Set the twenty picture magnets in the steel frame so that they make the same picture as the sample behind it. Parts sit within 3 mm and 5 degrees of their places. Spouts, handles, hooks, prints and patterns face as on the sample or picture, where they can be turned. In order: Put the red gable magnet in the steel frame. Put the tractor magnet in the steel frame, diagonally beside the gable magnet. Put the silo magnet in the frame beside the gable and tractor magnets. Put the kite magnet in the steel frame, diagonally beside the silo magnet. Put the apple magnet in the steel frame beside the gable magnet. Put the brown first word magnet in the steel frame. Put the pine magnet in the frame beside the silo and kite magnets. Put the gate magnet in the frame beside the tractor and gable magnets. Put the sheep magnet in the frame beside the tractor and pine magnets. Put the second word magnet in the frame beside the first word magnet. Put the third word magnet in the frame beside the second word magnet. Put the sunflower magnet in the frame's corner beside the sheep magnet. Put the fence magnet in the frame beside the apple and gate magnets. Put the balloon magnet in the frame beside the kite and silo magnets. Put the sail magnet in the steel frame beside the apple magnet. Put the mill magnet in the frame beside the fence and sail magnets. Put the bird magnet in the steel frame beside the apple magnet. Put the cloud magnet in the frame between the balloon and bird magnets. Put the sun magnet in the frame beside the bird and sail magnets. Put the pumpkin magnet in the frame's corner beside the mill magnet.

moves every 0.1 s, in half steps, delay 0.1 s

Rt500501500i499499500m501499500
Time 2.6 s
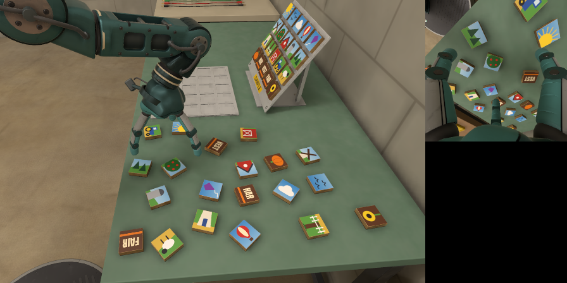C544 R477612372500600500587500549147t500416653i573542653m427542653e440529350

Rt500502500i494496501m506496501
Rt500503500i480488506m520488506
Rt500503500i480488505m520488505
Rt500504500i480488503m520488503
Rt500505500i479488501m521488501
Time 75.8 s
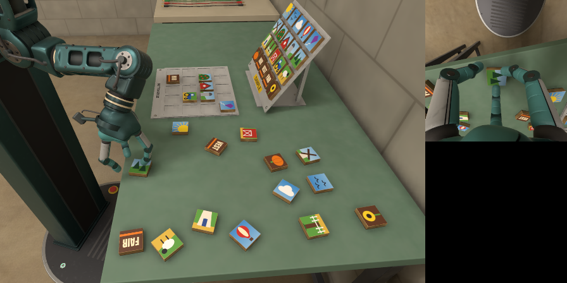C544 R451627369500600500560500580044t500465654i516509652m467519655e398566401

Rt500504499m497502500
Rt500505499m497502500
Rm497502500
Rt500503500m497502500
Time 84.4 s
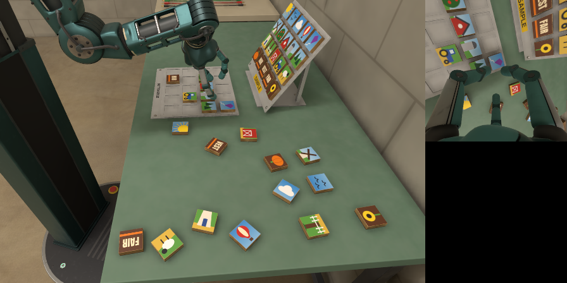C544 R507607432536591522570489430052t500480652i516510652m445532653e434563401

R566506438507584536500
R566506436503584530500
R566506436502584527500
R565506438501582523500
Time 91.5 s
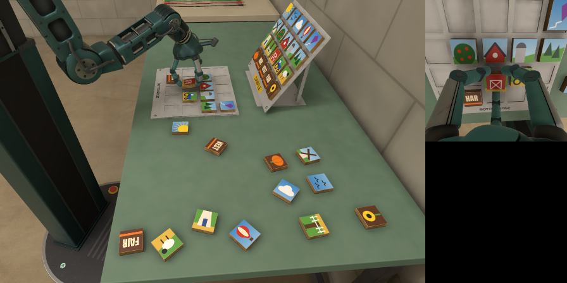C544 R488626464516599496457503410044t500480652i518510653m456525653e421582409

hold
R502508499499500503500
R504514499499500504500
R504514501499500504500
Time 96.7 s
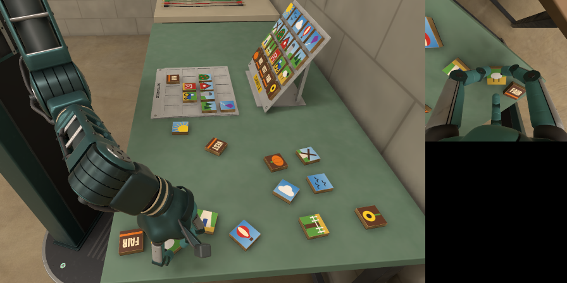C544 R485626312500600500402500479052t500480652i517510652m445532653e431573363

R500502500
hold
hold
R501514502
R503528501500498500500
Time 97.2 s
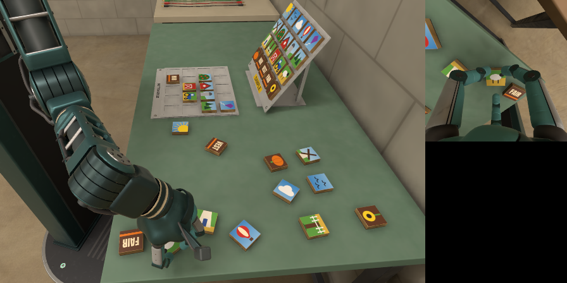C544 R485627312500600500402500479052t500480652i517510652m445532653e431572363

R501530502
R500522500
R500512500
hold
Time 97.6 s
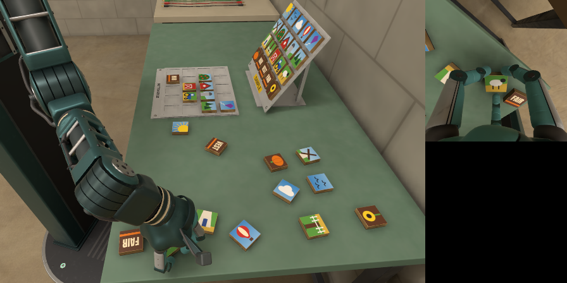C544 R485633312500600500403500478052t500480652i517510652m445532653e431572363

hold
Rm507496500
Rm508495500
Rm508495500
Rm508495500
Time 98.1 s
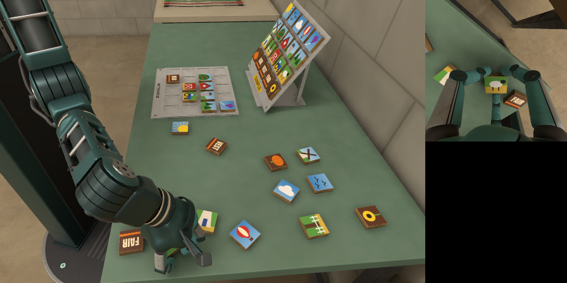C544 R485633312500600500403500478048t500480652i517510652m450529653e431572363

Rm508495500
Rm508496500
Rt500501500m508495499
hold
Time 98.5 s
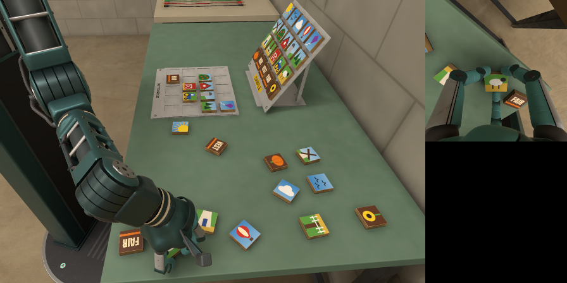C544 R485633312500600500403500478044t500480653i518510652m456526653e431572363

Rt500502500i499499500
Ri498499500
Rt500503499
Ri497498500
R500498500
R500490500
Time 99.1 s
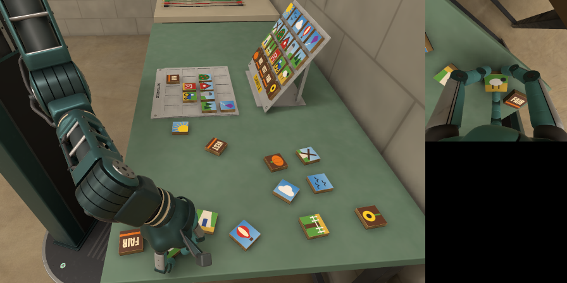C544 R485633312500600500403500478044t500480653i517510653m456526653e431572363

R501480502
R499466504
R500458513
R502462533500496500500
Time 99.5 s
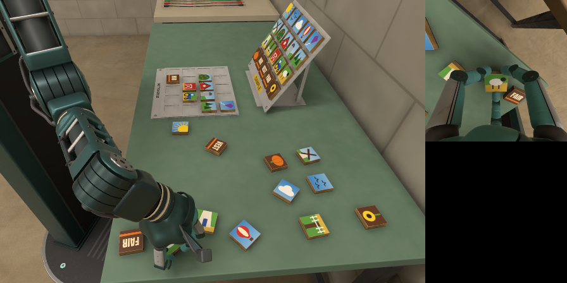C544 R485627312501600500403501478043t500480653i517510654m456526653e431573364

R503472558502494499500
R503484585501490497500
R505494603501486496500
R505500616503484495500
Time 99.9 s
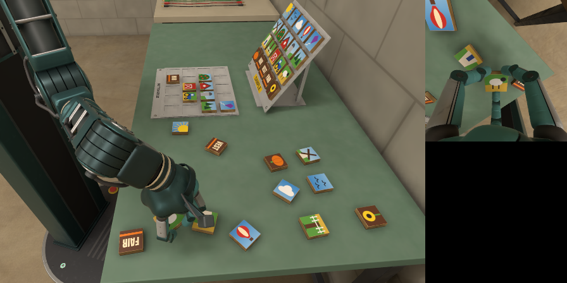C544 R486622324501600500404502473043t500480653i517510654m456526653e428576371

R506500620503482495500
R506500620503478495500
R505500618503476495500
R505502618501474496500
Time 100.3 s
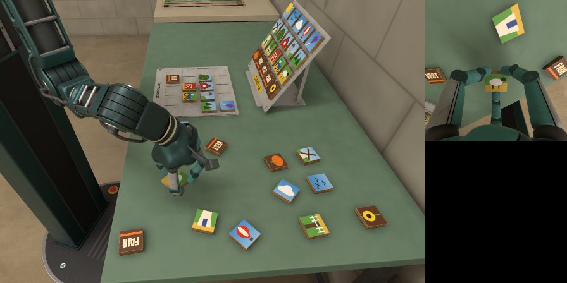C544 R487622350505600502409505460043t500480653i517510654m456526653e421581386

R505500618501472496500
R505500618501472496500
R505500618503470495500
R506500620502468493500
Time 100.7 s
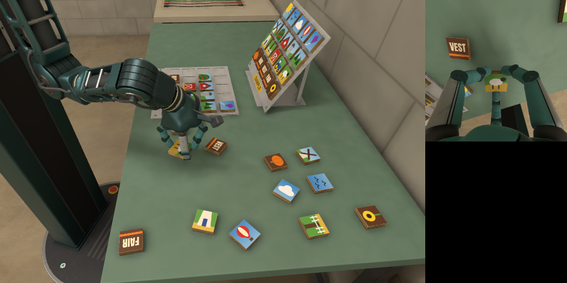C544 R488622377508600503419508442043t500480653i517510654m456526653e413583395

R505500618500468494500
R505502618500468494500
R507502617500468494500
R506508615500470494500
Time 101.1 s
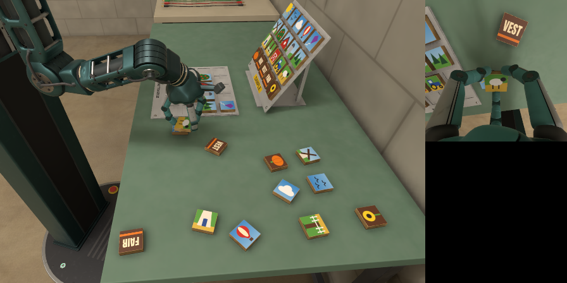C544 R489622406512599504439511422043t500480653i517510654m456526653e408583398

R507512611500472494500
R506514592501478496500
R504516572501484497500
R503514545501490497500
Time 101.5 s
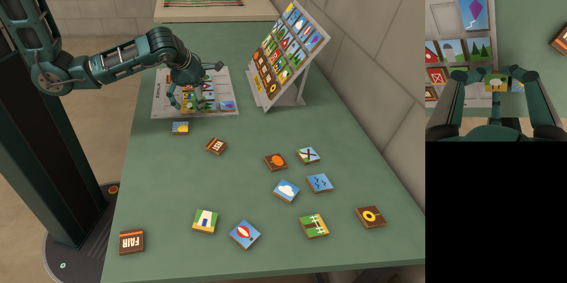C544 R490625429514599506455512412043t500480653i517510654m456526653e411583399

R504508520
R502504506502498499500
hold
hold
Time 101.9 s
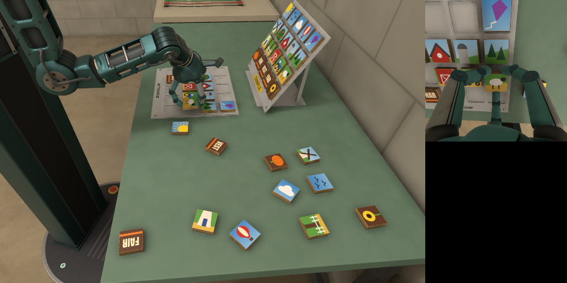C544 R491626433515599507458513410043t500480653i517510654m456526653e411583399

R500508500498500501500
R501516502494500500500
R501514502
R500510500
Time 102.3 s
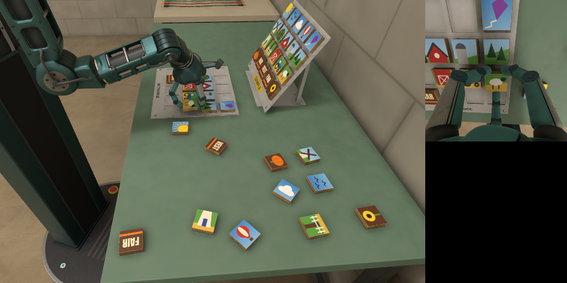C544 R491628433515599505458511410043t500480653i517510654m456526653e411583399

R499506498
R499504498
hold
hold
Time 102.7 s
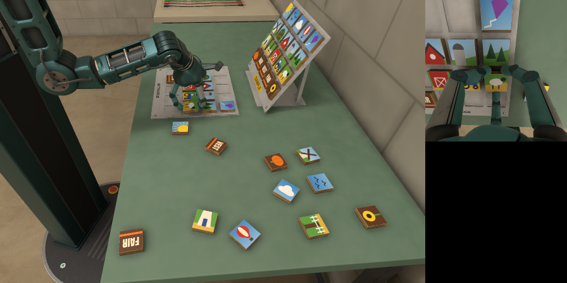C544 R491630433515599504458510410043t500480653i517510654m456526653e411583399

Rt500500499i501501499m492505500
Ri503502499
Rm492505500
Ri501500499m492505499
